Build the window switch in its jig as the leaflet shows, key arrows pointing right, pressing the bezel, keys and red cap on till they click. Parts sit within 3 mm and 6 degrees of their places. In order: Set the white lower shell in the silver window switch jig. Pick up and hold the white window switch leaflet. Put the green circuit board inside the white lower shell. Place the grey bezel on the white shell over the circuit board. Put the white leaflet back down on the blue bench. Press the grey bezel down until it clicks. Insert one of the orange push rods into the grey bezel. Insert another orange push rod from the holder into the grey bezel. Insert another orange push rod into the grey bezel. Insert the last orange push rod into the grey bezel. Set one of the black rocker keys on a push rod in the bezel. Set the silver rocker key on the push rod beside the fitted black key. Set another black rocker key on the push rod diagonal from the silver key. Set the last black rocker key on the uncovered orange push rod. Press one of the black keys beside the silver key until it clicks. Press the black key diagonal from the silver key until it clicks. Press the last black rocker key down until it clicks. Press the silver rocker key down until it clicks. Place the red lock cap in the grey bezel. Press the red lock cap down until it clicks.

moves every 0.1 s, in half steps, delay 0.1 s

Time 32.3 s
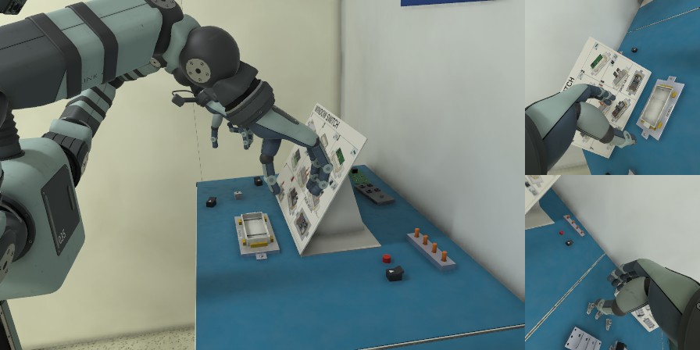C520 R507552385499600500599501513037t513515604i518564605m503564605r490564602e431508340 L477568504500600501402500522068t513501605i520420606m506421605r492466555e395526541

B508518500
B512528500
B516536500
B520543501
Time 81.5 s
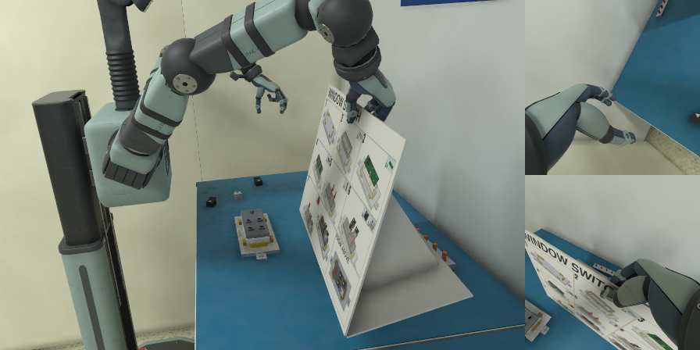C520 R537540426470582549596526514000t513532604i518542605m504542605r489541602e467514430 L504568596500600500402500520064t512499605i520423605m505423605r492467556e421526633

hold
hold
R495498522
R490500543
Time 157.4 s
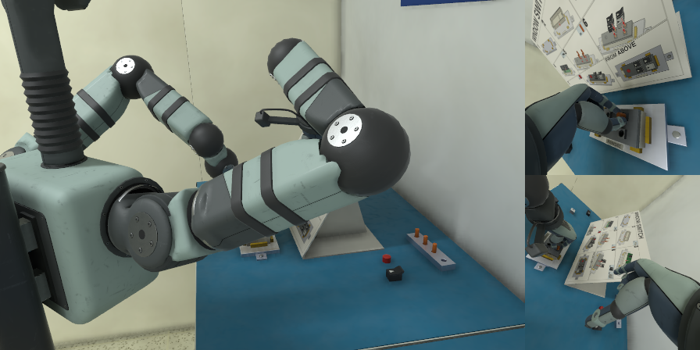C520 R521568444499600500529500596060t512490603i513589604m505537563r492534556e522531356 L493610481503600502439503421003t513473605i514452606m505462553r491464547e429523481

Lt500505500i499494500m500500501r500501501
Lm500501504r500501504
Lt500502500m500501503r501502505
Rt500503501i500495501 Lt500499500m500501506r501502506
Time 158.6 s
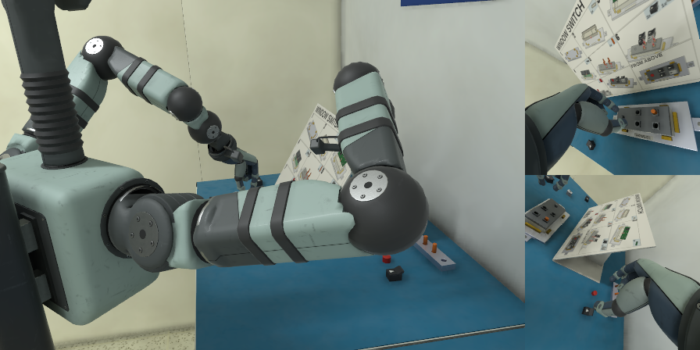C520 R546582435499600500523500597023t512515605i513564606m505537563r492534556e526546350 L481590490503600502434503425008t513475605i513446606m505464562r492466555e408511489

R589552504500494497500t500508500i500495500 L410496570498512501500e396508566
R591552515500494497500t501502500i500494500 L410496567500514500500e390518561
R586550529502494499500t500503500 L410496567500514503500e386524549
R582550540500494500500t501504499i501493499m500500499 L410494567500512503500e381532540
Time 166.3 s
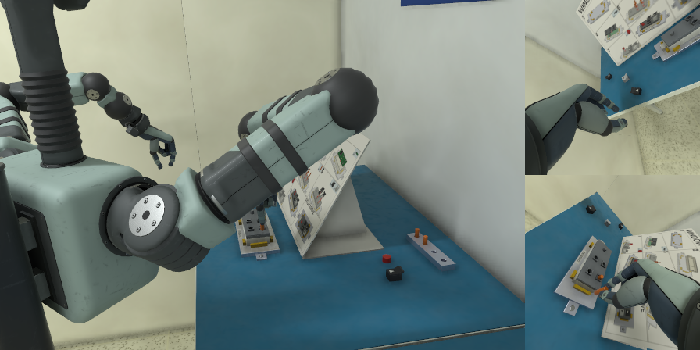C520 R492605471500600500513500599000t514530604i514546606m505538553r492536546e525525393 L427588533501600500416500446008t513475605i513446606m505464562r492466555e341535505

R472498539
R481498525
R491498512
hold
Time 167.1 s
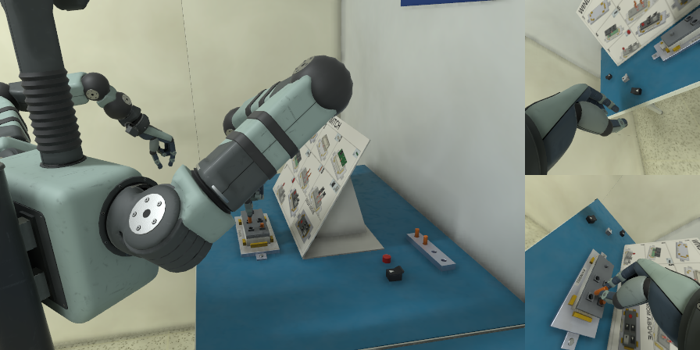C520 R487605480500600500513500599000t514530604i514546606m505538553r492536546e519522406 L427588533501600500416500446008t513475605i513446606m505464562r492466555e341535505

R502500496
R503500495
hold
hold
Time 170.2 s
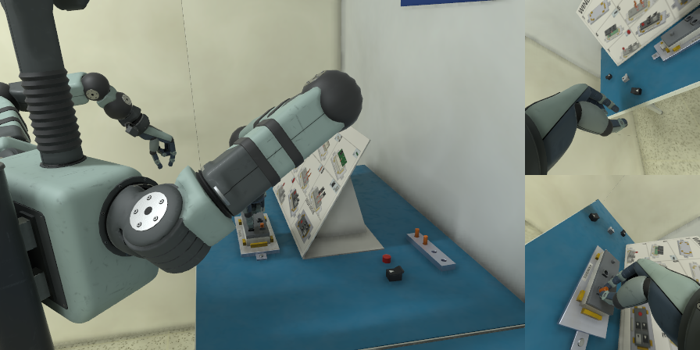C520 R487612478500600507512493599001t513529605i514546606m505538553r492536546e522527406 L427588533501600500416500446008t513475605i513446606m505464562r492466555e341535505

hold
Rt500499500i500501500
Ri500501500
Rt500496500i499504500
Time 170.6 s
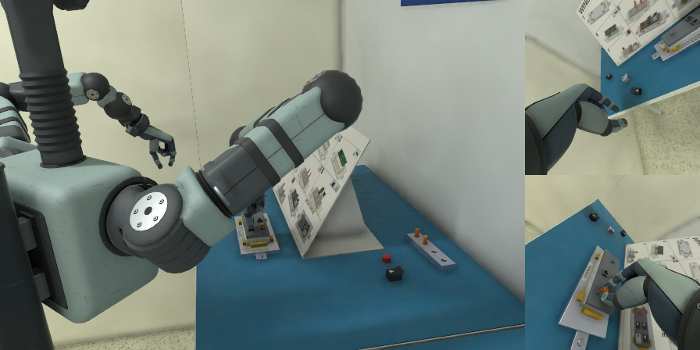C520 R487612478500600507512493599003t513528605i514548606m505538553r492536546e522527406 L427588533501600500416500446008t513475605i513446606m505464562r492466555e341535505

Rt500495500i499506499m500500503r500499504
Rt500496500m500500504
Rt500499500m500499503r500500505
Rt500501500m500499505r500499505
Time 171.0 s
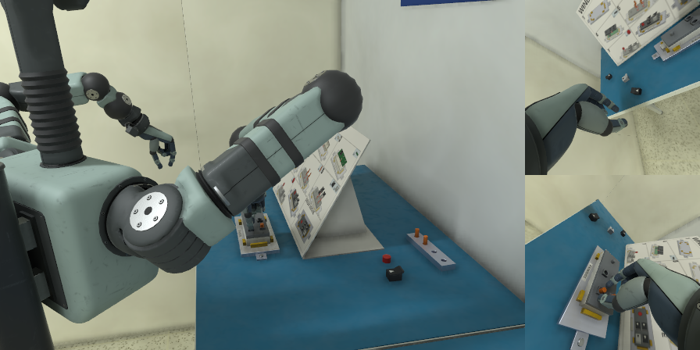C520 R487612478500600507512493599009t513523605i513553605m505537556r492535550e522527406 L427588533501600500416500446008t513475605i513446606m505464562r492466555e341535505

Rm500500503
R500492497m500501503r500499503
R500476497m500500502r500499502e500494490
R504462489t500499500i500502500m500500502
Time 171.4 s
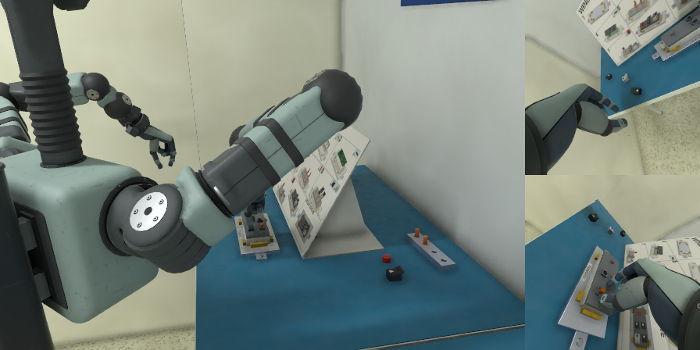C520 R487610478500600507512493599009t513524605i513554605m505537560r492534555e522526405 L427588533501600500416500446008t513475605i513446606m505464562r492466555e341535505

R517454474
R534458456i500501500m500500501
R554478435t500499500m500500501
R565498421497500500500 L502498496
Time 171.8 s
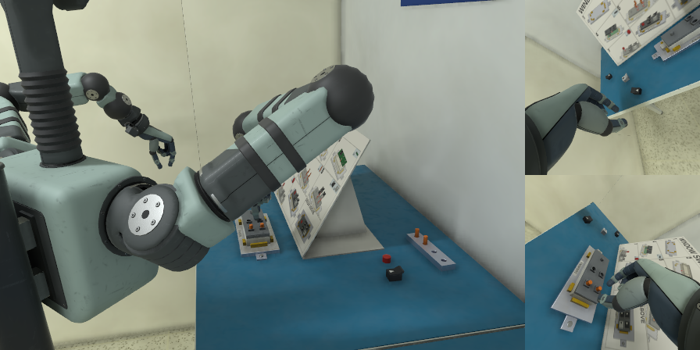C520 R492602471500600507512493599010t513524605i513556605m505537561r492534555e524524395 L427588533501600500416500446008t513475605i513446606m505464562r492466555e341535505

R569506416
R567506417
R564504417497502500500
R566504415
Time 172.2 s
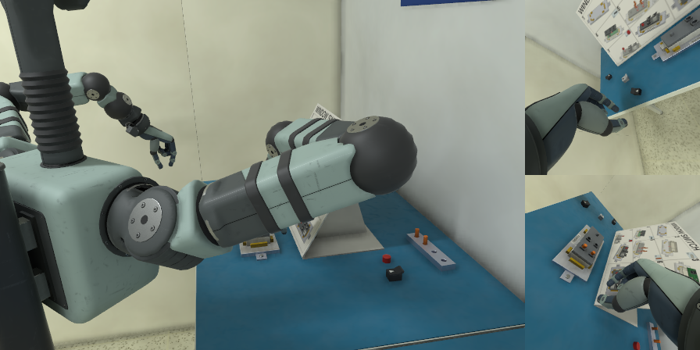C520 R509603451500600506512494599011t513523605i513556605m505537562r492534555e529541361 L427588532501600500416500446008t513475605i513446606m505464562r492466555e341535505

R566504415
R566506418
R567506420497500500500
R571506425e470582458
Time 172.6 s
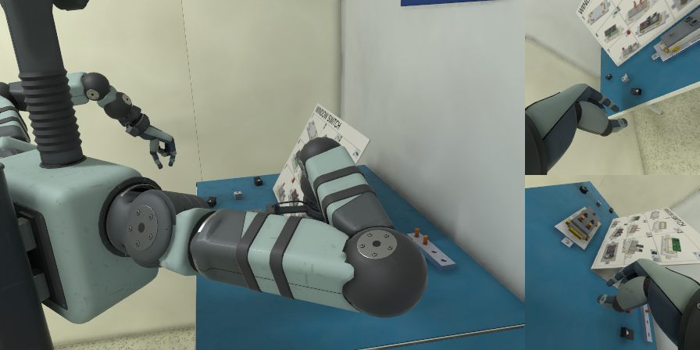C520 R523605434500600505512495599011t513523605i513556605m505537562r492534555e524567343 L427588532501600500416500446008t513475605i513446606m505464562r492466555e341535505

R578506431497500500500e471544467 Le502506503
R588506447496502501500
R596506473
R598504505496500498500
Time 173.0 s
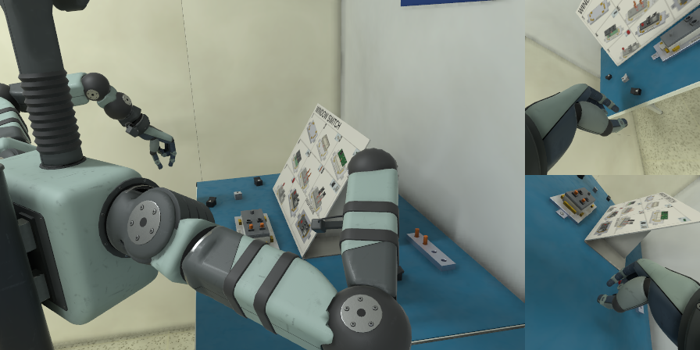C520 R542606423499600504513497599011t513523605i513556605m505537562r492534555e520572338 L427588532501600500416500446008t513475605i513446606m505464562r492466555e341536505

R594506533
R585506553
R576504568
R569502575
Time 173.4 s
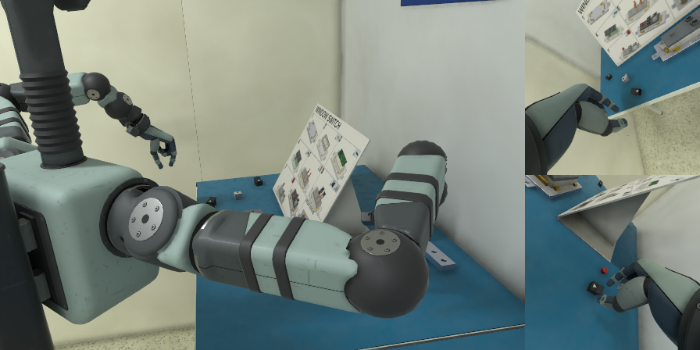C520 R562608433499600502512499599011t513523605i513556605m505537562r492534555e528557350 L427588532500600500416500446008t513475605i513446606m505464562r492466555e341535505

R564504579499500498500
R564504579
R562504576
R553502568500502500500
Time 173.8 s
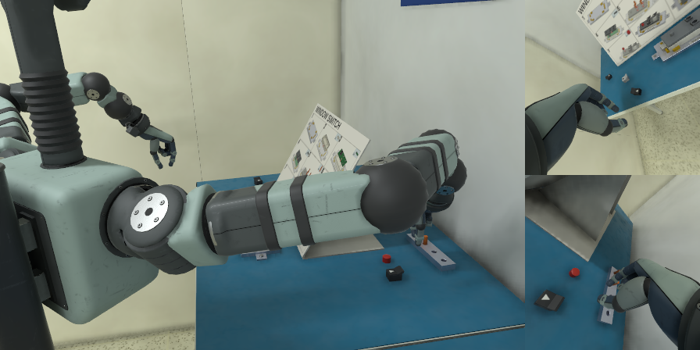C520 R577610450499600500512500599011t513523605i513556605m505537562r492534555e533547372 L427588533500600500416500445008t513475605i513446606m505464562r492466555e341535505

R546502556
R536502543
R526500530
R516500518
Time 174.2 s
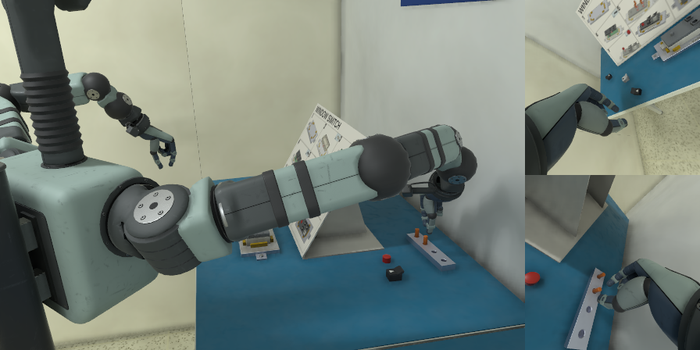C520 R585610460499600500512500599011t513523605i513556605m505537562r492534555e534547387 L427588533500600500416500445008t513475605i513446606m505464562r492466555e341536505

hold
hold
hold
R497496500
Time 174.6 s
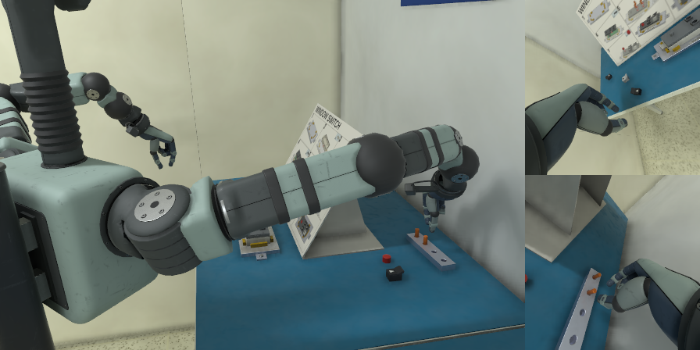C520 R586611461499600500513500599011t513523605i513556605m505537562r492534555e534548391 L427588532501600500416500446008t513475605i513446606m505464562r492466555e341536505

hold
hold
hold
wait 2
R493508498499500498500
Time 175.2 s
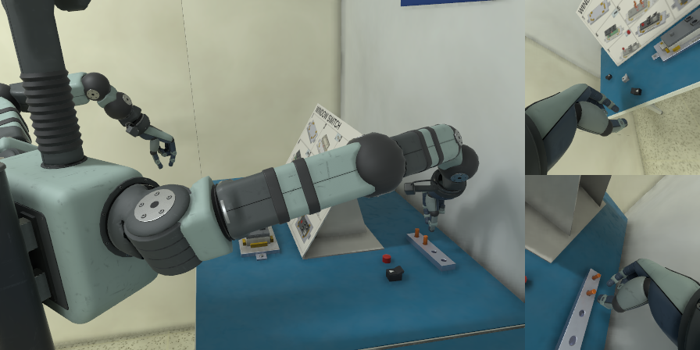C520 R586610462499600500513500599011t513523605i513556605m505537562r492534555e534547391 L427588532501600500416500446008t513475605i513446606m505464562r492466555e341536505

R492518499
R492526499
R494530499
R497526500
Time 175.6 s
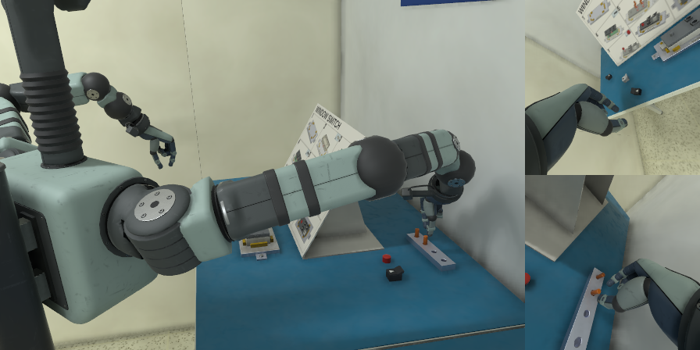C520 R585614462500600500513500599011t513523605i513556605m505537562r492534555e534549390 L427588532501600500416500446008t513475605i513446606m505464562r492466555e341536505

R499518498
R498510497
hold
R497498500
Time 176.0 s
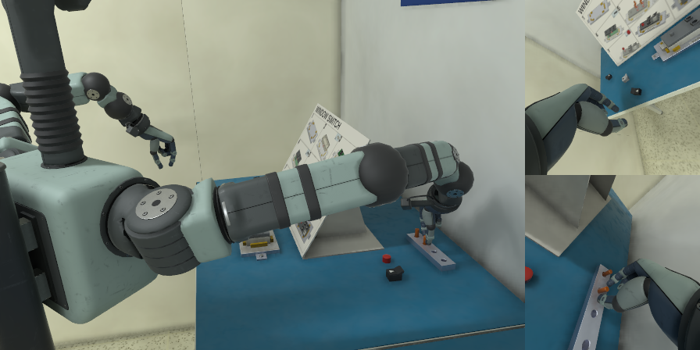C520 R585619461500600500513500599011t513523605i513556605m505537562r492534555e535551390 L427588532500600500416500446008t513475605i513446606m505464562r492466555e341536505

Rt500502500i500499500
Rt500506500i500496500
hold
Rt500505500i500495500
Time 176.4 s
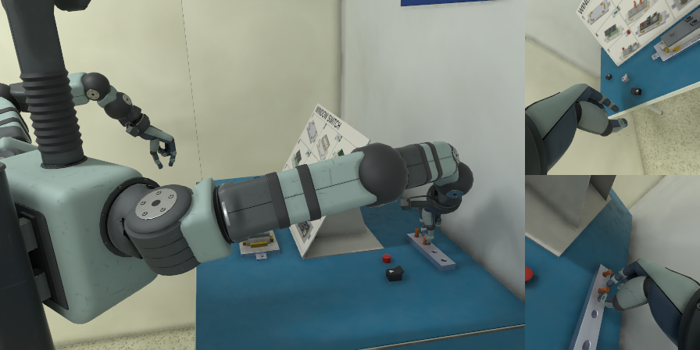C520 R585619462500600500513500599007t513526605i513554605m505537562r492534555e535551390 L427588532501600500416500446008t513475605i513446606m505464562r492466555e341536505

Rt500505500i500495500
Rt500505500i501495500
Rt500505500i501495500
Rt500503499i500497499
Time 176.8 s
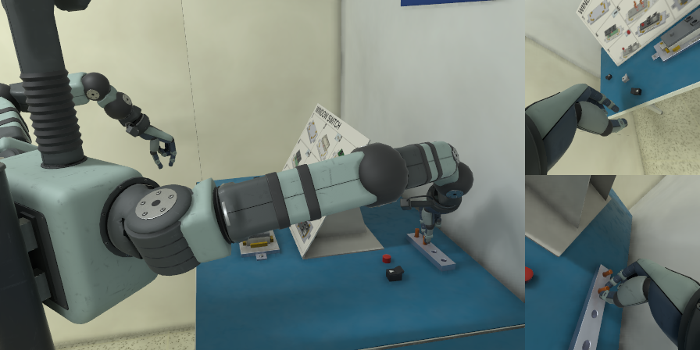C520 R585619462500600500513500599000t513531605i513549606m505537562r492534555e535551390 L427588532501600500416500446008t513475605i513446606m505464562r492466555e341536505

Rt501507497i501493497m500500498r500501498
Rt501509496i501491496m500500497r500500497
Rt501510497i502491497
Rm500500497r500500498
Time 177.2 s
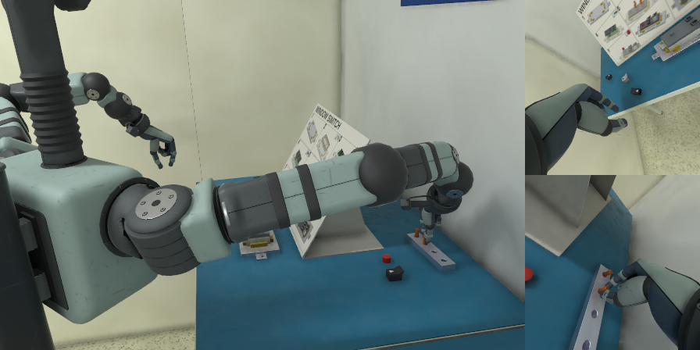C520 R585619462500600500513500599000t513531604i513548605m505537560r492534553e535551390 L427588532500600500416500446008t513475605i513446606m505464562r492466555e341536505

Rr500500498
Ri501491497m500500497r500500498
hold
Rm500500497r500500498
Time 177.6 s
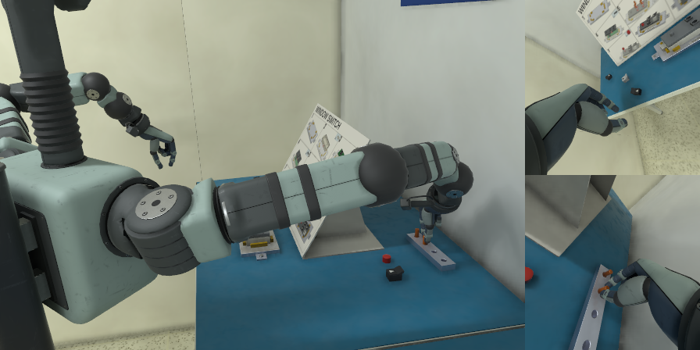C520 R585619462500600500513500599000t513532605i514548605m505537556r492534551e535551390 L427588532500600500416500446008t513475605i513446606m505464562r492466555e341536505

hold
R496498498
R494496499m500500498r500501498
hold
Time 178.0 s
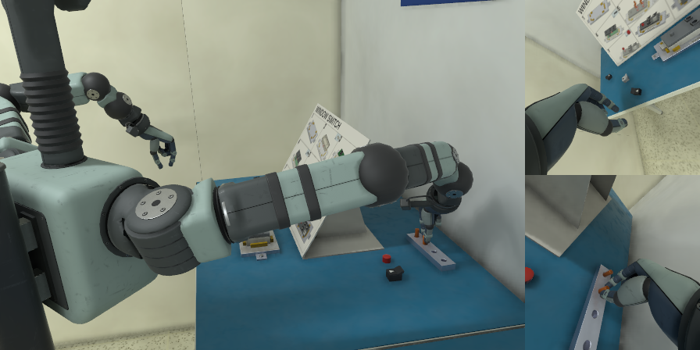C520 R585619462500600500513500599000t512532605i514548605m506537554r492534549e535551390 L427588532500600500416500446008t513475605i513446606m505464562r492466555e341536505

hold
hold
R499482498t502509497m500501499r500501499
R498460497
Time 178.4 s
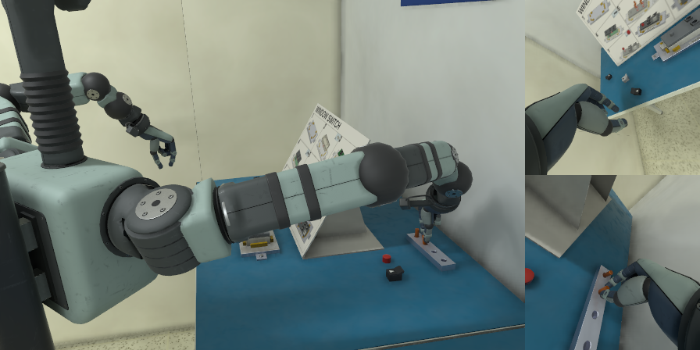C520 R585617462500600500513500599000t512532605i514548605m506538553r492535548e535550390 L427588532500600500416500446008t513475605i513446606m505464562r492466555e341536505

R489438486
R478426472
R461440447
R443466427e493496404
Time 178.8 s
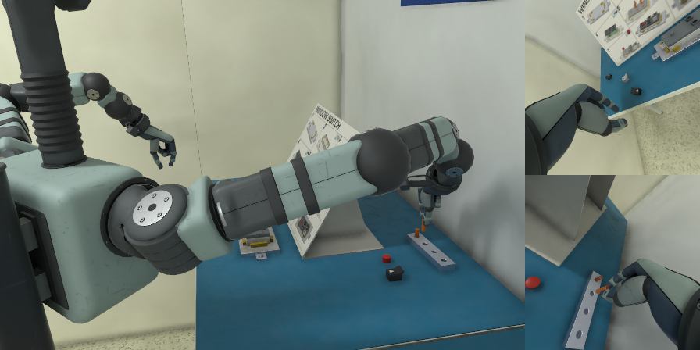C520 R580604456500600500513500599000t513532605i514548605m506538552r492536547e533543380 L427588533501600500416500446008t513475605i513446606m505464562r492466555e341536505

R431486425
R421494435500498500500
R409498452
R400498469
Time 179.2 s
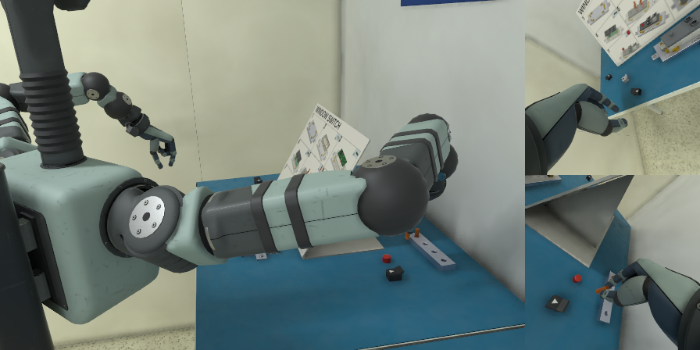C520 R566602443500600500512500599000t513532605i514548605m506538552r492536547e531547362 L427588532500600500416500446008t513475605i513446606m505464562r492466555e341535505

R396498480
R394498484
R393500487
R395500488
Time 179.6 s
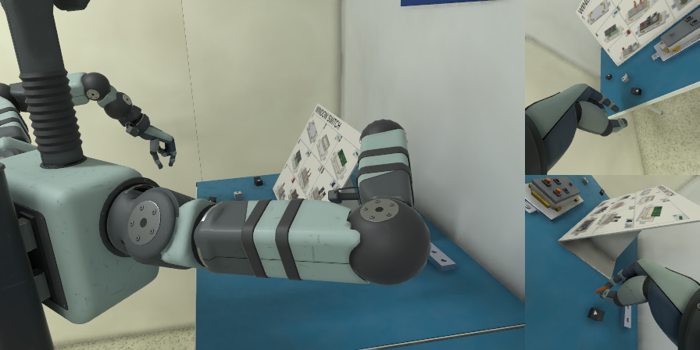C520 R541602438500600500512500599000t513532605i514548605m506538552r492536547e527556349 L427588532500600500416500446008t513475605i513446606m505464562r492466555e341535505

R394500494
R396498503
R398498519
R403498535500500500500
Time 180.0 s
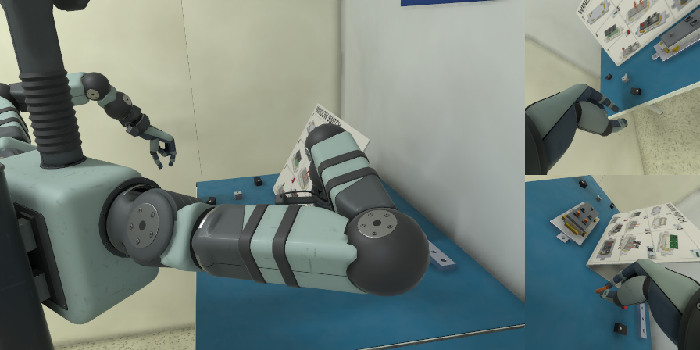C520 R521602438500600500512500599000t513532605i514548605m506538552r492536547e527556348 L427588532500600500416500446008t513475605i513446606m505464562r492466555e341535505

R416498555e517424583
R426498571e519432612
R438498584e512440625
R451496594
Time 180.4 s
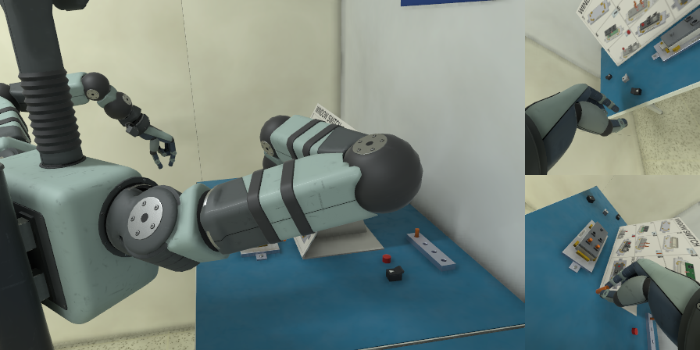C520 R503602451501600499512501599000t513532605i514548605m506538552r492536547e530541365 L427588532500600500416500445008t513475605i513446606m505464562r492466555e341535505

R461496596
R468496596
R471496593
R475496588
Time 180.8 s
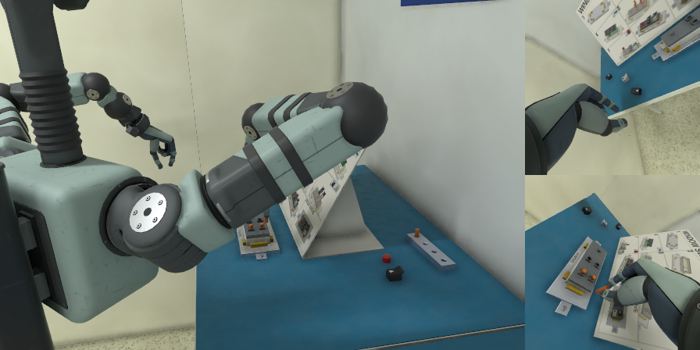C520 R495601476500600499512501599000t513532605i514548605m506538552r492536547e526529397 L427588533501600500416500445008t513475605i513446606m505464562r492466555e341535505

R481500573
R485506555e485510555
R491514530
R496518511
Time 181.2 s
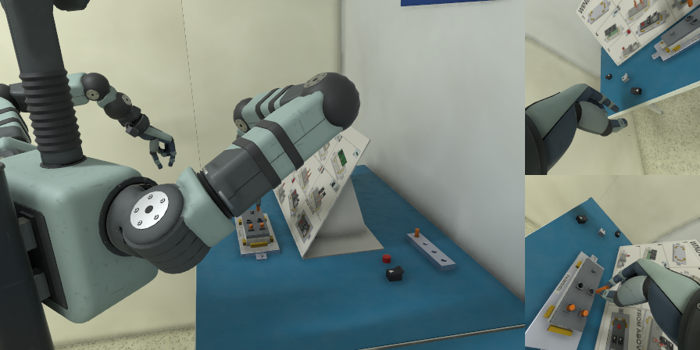C520 R491603489500600499512501599000t513532605i514548605m506538552r492536547e522529410 L427588533501600500416500445008t513475605i513446606m505464562r492466555e341536505

R500512500
hold
R500500497
hold
hold
